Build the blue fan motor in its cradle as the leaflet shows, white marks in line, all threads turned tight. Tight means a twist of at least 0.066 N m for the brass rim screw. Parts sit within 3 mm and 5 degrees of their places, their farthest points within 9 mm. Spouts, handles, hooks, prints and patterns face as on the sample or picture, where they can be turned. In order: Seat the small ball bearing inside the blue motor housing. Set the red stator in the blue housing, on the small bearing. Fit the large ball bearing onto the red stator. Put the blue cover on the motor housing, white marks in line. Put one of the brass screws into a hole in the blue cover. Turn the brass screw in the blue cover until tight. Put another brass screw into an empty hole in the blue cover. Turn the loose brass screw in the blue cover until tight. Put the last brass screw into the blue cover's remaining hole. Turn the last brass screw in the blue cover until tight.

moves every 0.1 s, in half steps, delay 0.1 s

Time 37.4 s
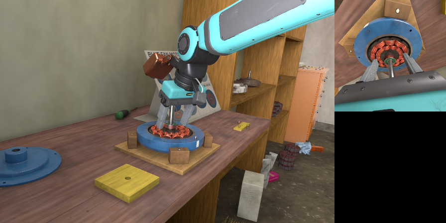C515 R505558418479594528417498444069

R500456436480456499500
R490458438480454498500
R479462440482454501500
R464468442484452503500
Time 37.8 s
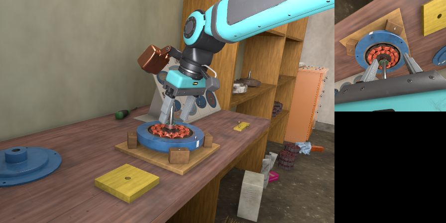C515 R505552410476596515430494429069

R449472443488452504500
R433476446492450506500
R418480450492450507500
R404486454493450508500
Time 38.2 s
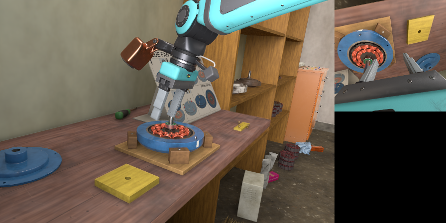C515 R497547400472596501453487413069

R389490457492452507500
R375496461492452509500
R365502465492454508500
R358506470496456509500
